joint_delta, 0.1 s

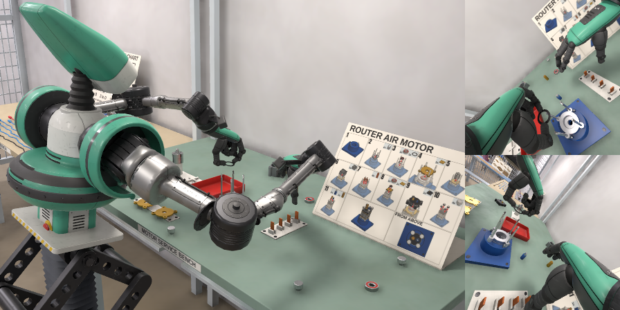R joints 41 67 -22 92 117 -70 -58, 517 -299 119, 14 30 -94, 39 86 33, 96, tips 15 -12 123, 21 106 124, 4 106 125, -13 107 122, -28 104 102. L joints 98 4 -81 101 54 -99 86, 437 -135 157, 0 1 -100, -100 9 0, 14, tips 17 -25 106, 18 -65 109, 6 -44 66, -12 -47 83, -24 -44 73. Torso joints 230. Base. Camera -524 -1233 722, 62 70 -34, 75 -66 1

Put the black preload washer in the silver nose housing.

Rt500500500i500500500m500500500r500500500l500500500 L499459495467493490520498t499499499i501503499m500500500r500500500l500500500 B500500500
